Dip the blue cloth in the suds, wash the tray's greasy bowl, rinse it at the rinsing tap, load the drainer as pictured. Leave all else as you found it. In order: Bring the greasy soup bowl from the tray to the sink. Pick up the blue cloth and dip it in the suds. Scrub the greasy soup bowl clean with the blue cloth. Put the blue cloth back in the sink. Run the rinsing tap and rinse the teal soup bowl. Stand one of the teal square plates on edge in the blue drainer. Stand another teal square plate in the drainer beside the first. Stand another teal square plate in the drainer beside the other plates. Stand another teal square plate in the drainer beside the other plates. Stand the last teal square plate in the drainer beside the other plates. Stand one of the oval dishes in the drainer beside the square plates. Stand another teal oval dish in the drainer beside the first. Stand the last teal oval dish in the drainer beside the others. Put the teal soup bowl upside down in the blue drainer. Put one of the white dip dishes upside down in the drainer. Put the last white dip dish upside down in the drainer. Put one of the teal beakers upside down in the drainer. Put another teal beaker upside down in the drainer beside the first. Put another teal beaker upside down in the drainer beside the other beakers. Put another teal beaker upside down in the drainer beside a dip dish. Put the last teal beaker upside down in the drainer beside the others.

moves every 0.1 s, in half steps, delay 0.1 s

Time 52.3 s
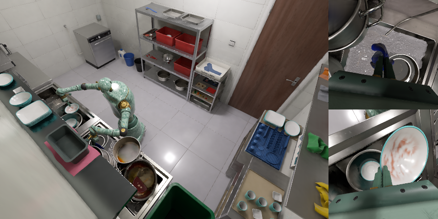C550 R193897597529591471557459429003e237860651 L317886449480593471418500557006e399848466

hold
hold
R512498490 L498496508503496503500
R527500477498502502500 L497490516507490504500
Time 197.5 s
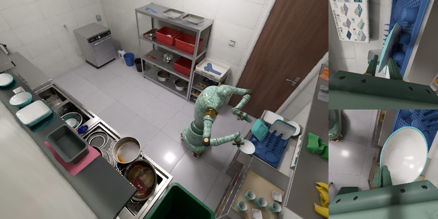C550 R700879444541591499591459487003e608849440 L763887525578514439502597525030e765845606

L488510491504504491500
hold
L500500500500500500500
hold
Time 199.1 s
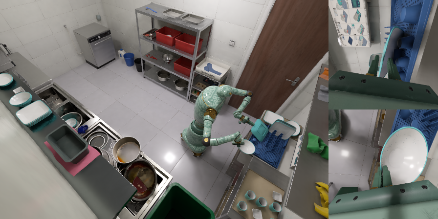C550 R700879444541591499590459487003e608849440 L771889517577512438506596527024e764842600

L512500490
L508500493
hold
hold
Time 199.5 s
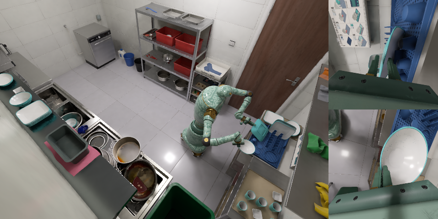C550 R700879444541591499590459487003e608849440 L773889515577512438506596527024e763841599

hold
L500498502500500500476
hold
hold
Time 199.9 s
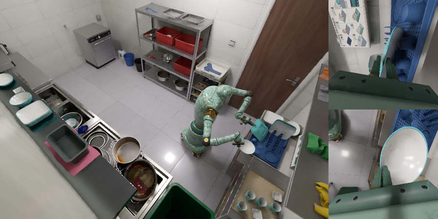C550 R700879444541591499590459487003e608849440 L773889515577512438506596527003e763841599

hold
hold
hold
L498496500
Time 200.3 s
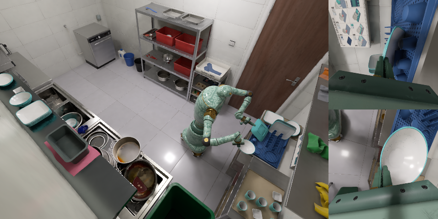C550 R700879444541591499590459487003e608849440 L773889515577512438506596526003e763841599

L498490500
L498482498
L497474497
L497466497e498476498
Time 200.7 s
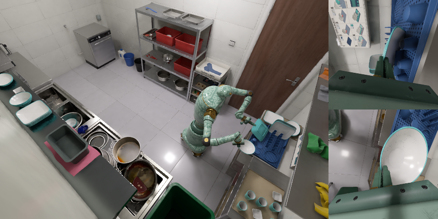C550 R700879444541591499590459487003e608849440 L773886514577514438505596528003e763839599

L497458495
L495452495
L495448495497500497500
L495448495
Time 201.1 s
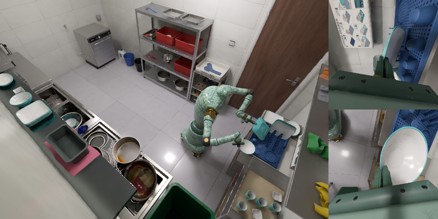C550 R700879444541591499590459487003e608849440 L772876513577513438505596527003e763832600

L495452495
L497462497
L498474500499500496500
L498486500
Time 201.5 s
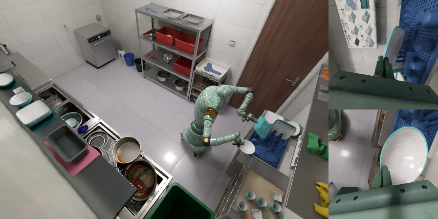C550 R700879444541591499590459487003e608849440 L771870512577512438506596527003e763828601

hold
hold
hold
hold
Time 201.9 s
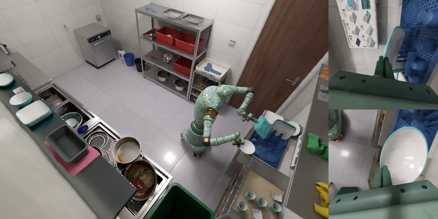C550 R700879444541591499590459487003e608849440 L771869512577512438506596527003e763828600

L504492501493498503500
L508484500485494505500
L515474499476490509500
L519468496466488513500
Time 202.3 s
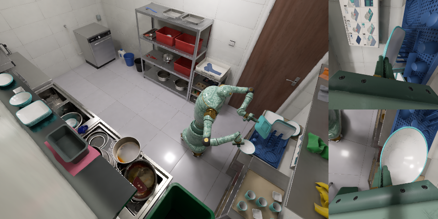C550 R700879444541591499590459487003e608849440 L774866512580510441499599515003e763829601

L524462495460486516500
L525460497458484515500
L525458497458482515500
L527460498455482517500e500520492
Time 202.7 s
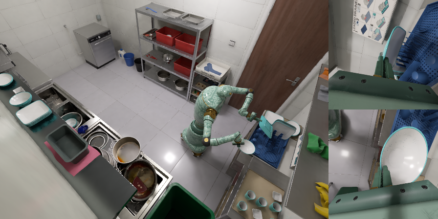C550 R700879444541591499590459487003e608849440 L779859511585505448487598487003e764835601

L528464496455484517500
L530468494458484515500
L535478489458482515500
L540486486457484517500
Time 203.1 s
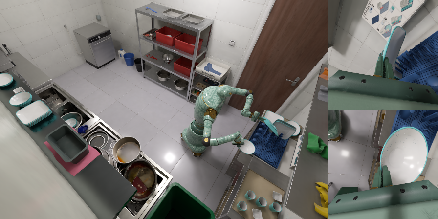C550 R700879444541591499590459487003e608849440 L787853508592502460477584451003e763839598

L544492485457484517500
L547496483457484517500
L548498484457484517500
L547496481457484517500
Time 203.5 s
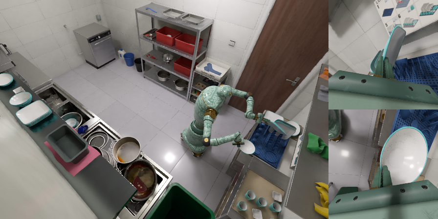C550 R700879444541591499590459487003e608849440 L797853505595504469474564428003e761845593

L547496481457482517500
L547498483458484515500
L547502490460486514500e487502473
L551504499466488513500
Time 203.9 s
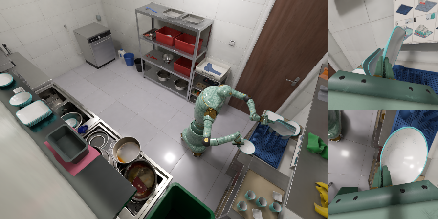C550 R700879444541591499590459487003e608849440 L807853502597510479477536409003e758847586

L554510516476490509500
L554516532485494505500
L546516534
L531512527
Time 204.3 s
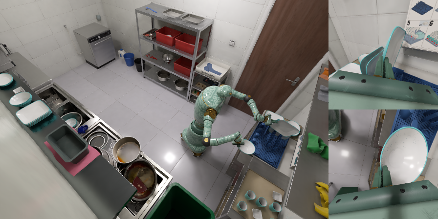C550 R700879444541591499590459487003e608849440 L819857506598513483480523405003e759848588

L513504515
hold
hold
hold
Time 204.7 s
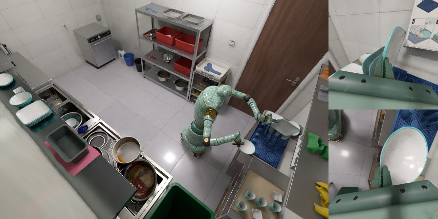C550 R700879444541591499590459487003e608849440 L820858508598513483480523405003e760848590

L500498502
hold
hold
L498496502
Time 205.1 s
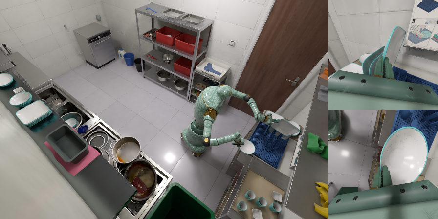C550 R700879444541591499590459487003e608849440 L821858508598513483480523405003e760848590

hold
hold
hold
L498494502
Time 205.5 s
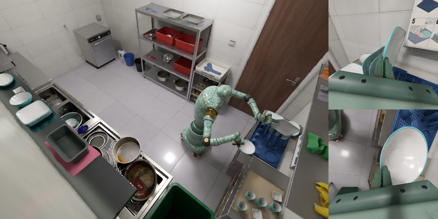C550 R700879444541591499590459487003e608849440 L821858508598513483480523405003e760848590

hold
hold
hold
L502504502495500495500
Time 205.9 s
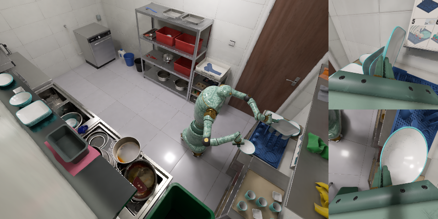C550 R700879444541591499590459487003e608849440 L821857508598513483480523405003e760848590

L505514503493502492500
L509530504490504490500
L511542506488504489500
L507554506488504487500
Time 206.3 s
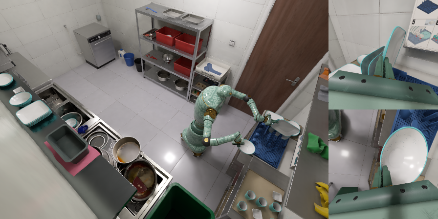C550 R700879444541591499590459487003e608849440 L822864509598506480479518404003e760853592

L503558505490502488500
L502564502490502490500
L500564502490502492500
L501562504489502496500e488528491
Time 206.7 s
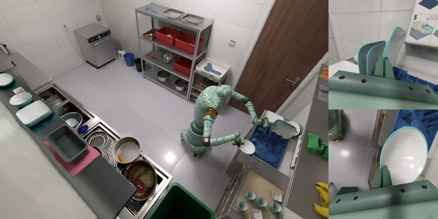C550 R700879444541591499590459487003e608849440 L823878509597497478478512403003e758861591

L504556509487500501500e491522496
L508544512487500505500e494520501
L509536514486500509500
L508520512489498506500
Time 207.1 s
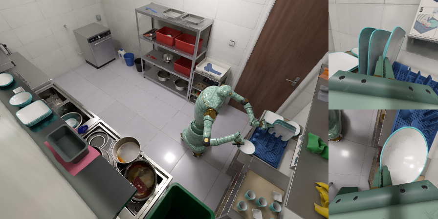C550 R700879444541591499590459487003e608849440 L825888511597499477477502403003e756865591

L504512509495498503517
L503504507500498502500
R500498502
hold
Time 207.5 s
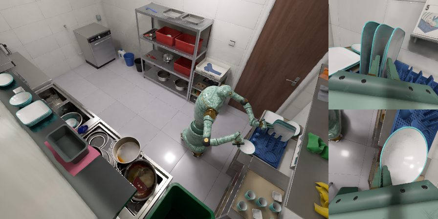C550 R700879444541591499591459487003e608849440 L826890512597501478478499403020e756866591

hold
hold
hold
hold
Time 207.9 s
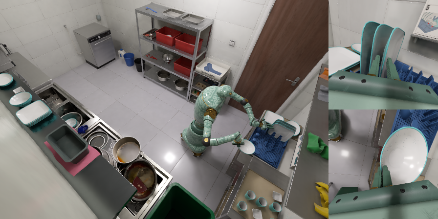C550 R700879444541591499590459487003e608849440 L825890512597501478478499403020e756866591

hold
L500500500
hold
hold
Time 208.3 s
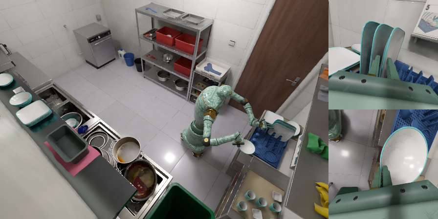C550 R700879444541591499590459487003e608849440 L826890512597501478478499403020e756866591

hold
L487498503
L476498507
L460496514498500502500
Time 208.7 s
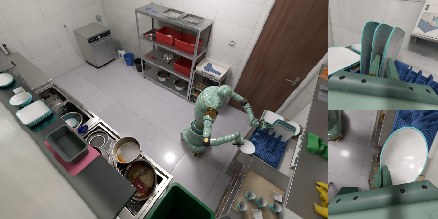C550 R700879444541591499590459487003e608849440 L822890513597501478478499403020e756867592

L451492520495500503500
L458482536488500508500
L472470553480498516500
L491452572470498524500
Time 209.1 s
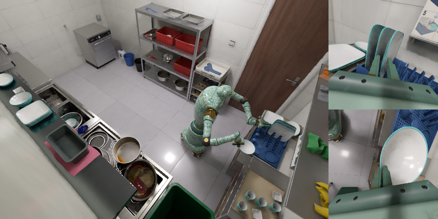C550 R700879444541591499590459487003e608849440 L814886521597508477479486403020e759869603

L504444585461498528500e521480594
L514454589458496532500e515478599
L518476588458496534496e506484595
L525510585458498534500
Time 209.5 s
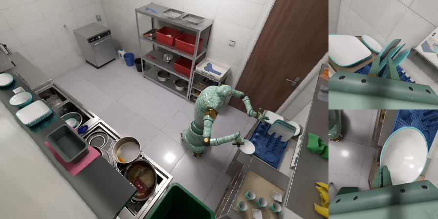C550 R700879444541591499590459487003e608849440 L817878537595521475486458410016e762865624

L529534582458498532500
L531552582458498532500
L533558583458498534500
L533560583458498534500
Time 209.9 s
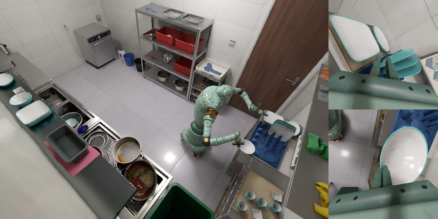C550 R700879444541591499590459487003e608849440 L823888555588535468501431428016e759865643

L532558580458498532500
L530556578458498532500
L530556578458498532500
L531554576460500532500
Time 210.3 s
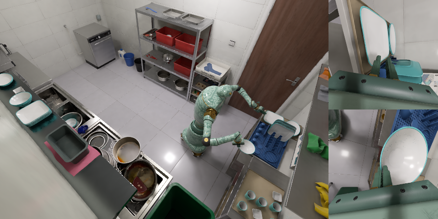C550 R700879444541591499590459487003e608849440 L830901572579544457521415452016e753864658

L528550571463500529500
L519538555473500523500
L512524537481500514500
L506510518490500508500
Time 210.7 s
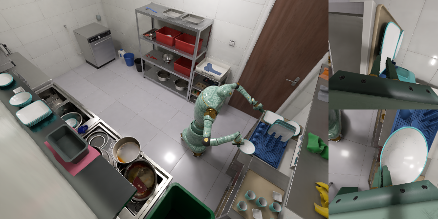C550 R700879444541591499590459487003e608849440 L835910584571546447537411472016e749862664

hold
hold
hold
hold
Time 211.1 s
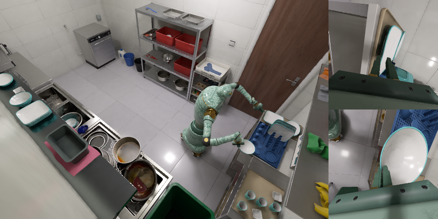C550 R700879444541591499590459487003e608849440 L835910584571547447538412472016e749862664

L505502497
L514506493
L524510491500502500500
L529514488500504500500
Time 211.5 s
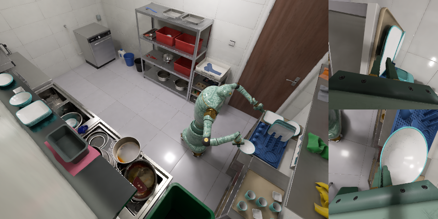C550 R700879444541591499590459487003e608849440 L839912583570547447538412472016e751863661

L527510487
L521506488
L514502491
L509498496
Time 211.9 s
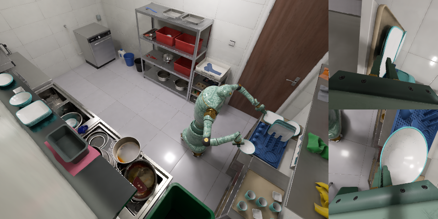C550 R700879444541591499590459487003e608849440 L843914580570547446537412472016e754862656

hold
L500498500
L500498500500500500484
hold
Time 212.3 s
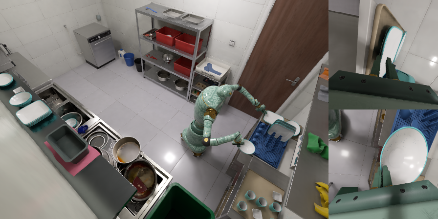C550 R700879444541591499590459487003e608849440 L844914580570547446537412471003e755862655

L500498500
hold
L498498502
L493494503500500500500
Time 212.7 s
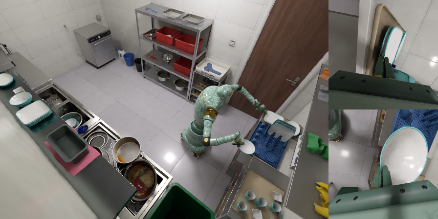C550 R700879444541591499590459487003e608849440 L844914580570547446537412471003e755862655

L488488508502500502500
L478480518505500507500
L468478524508500510500
L463480529510500512500e493452531
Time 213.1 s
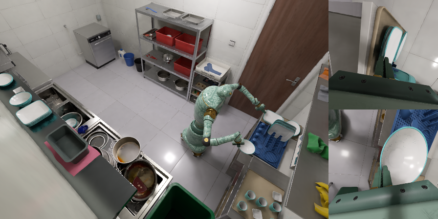C550 R700879444541591499590459487003e608849440 L840911583568553448542415468003e754857660

L463486529509502514500
L470494526508500512500
L478500518506500510515
hold
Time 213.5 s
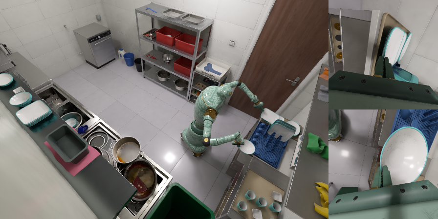C550 R700879444541591499590459487003e608849440 L833909588563561451548421463007e752850664

hold
hold
hold
L502502498
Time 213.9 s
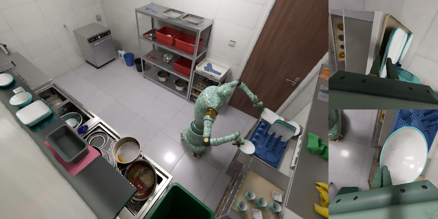C550 R700879444541591499590459487003e608849440 L833909588562561451549421462018e752850665

L505504497
L507508495
L510510494
L508508493
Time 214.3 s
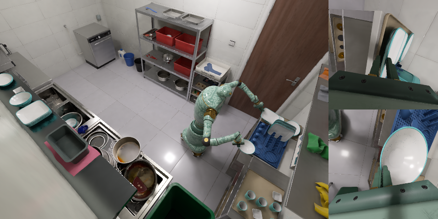C550 R700879444541591499590459487003e608849440 L835911587562561451549421462018e753851663

L507506495
hold
hold
hold
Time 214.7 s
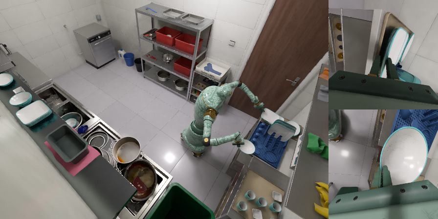C550 R700879444541591499590459487003e608849440 L836911586562561451549421462018e754851661

L500498502500498500482
hold
L498500502
hold
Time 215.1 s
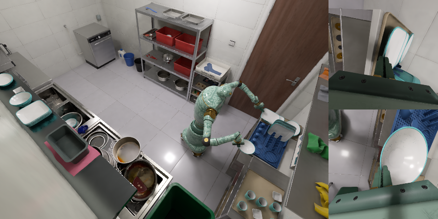C550 R700879444541591499590459487003e608849440 L836911586563561451548421463003e754852661

L498502502
L498490502500500500500
L497476503498500498500
L497450503495500495500
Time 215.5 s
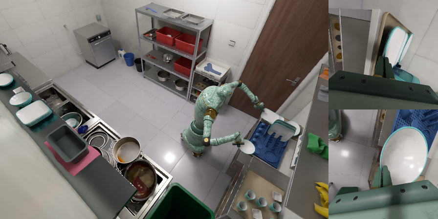C550 R700879444541591499591459487003e608849440 L836909586563560451548420463003e753851662

L500426500492500490500
L503408497490500488500
L503408497490500488500
L503424497492500490500
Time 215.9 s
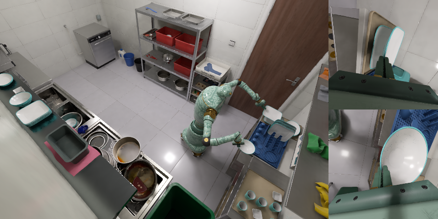C550 R700879444541591499590459487003e608849440 L836890586567553448542415468003e751847667

L502448498493500492500
L502472498
L500488500
hold
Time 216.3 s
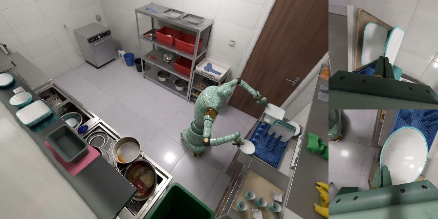C550 R700879444541591499590459487003e608849440 L836886586568551447540414469003e750846667

hold
L503484495503502495500
L507466485510502490500
L514438472520504482500
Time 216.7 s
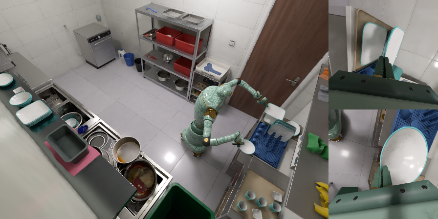C550 R700879444541591499591459487003e608849440 L837883584569551449538414465003e751845666

L519418461527506477500
L522404456532508474500
L523398452535508473500e530460447
L523396452537506471500
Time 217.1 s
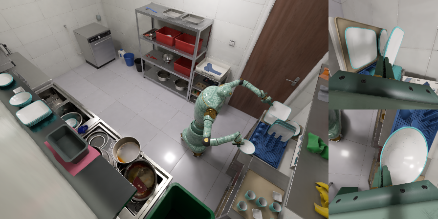C550 R700879444541591499591459487003e608849440 L842864575575551458521421443003e757839657

L523394452537506471500
L522398454535508471500
L523396452535508471500
L523398452536506473500
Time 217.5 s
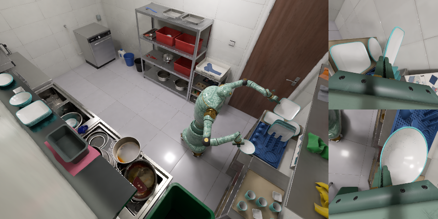C550 R700879444541591499591459487003e608849440 L848843565583545468503438421003e762830642

L519398449536506473500
L506414444533508472500
L490430434532508474500e500462434
L467458425530506476500e496466442
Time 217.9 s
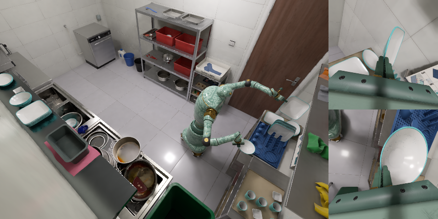C550 R700879444541591499591459487003e608849440 L849825553589538475490462408003e763821627

L449474415527506477500e496476442
L438488409525506479500
L436492408525506481500
L434494406527506481500
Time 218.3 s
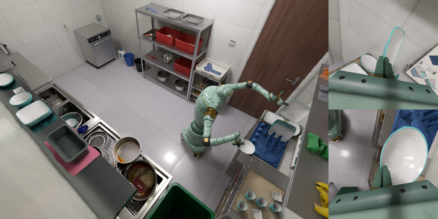C550 R700879444541591499591459487003e608849440 L836822531594528479482487403003e762817613

L434492408527504481500
L432492408525506481500
L435494410525506481500e474488419
L439500413524506483500
